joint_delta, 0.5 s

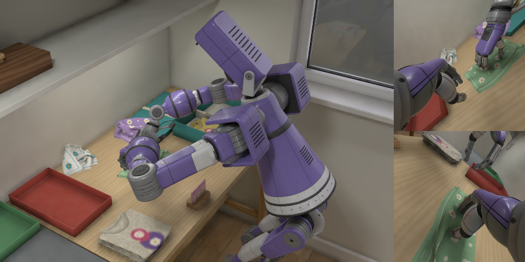R joints 95 14 -90 58 108 -50 -60, 549 45 16, 0 2 -100, 1 100 2, 53, tips 15 13 125, 21 80 125, 4 81 126, -13 81 122. L joints 91 63 -81 121 42 -62 58, 496 196 110, 0 0 -100, -98 17 0, 26, tips 15 -26 124, 21 -68 125, 4 -67 125, -13 -68 122. Torso joints 425. Base. Camera -515 1331 1281, 44 -70 -55, -85 -53 0

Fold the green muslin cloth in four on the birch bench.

R497500502497502500495483t500506500i500490500m500489500r500489500 L500500500499501500499501t500500500i500500500m499499500r500500500 B500500500
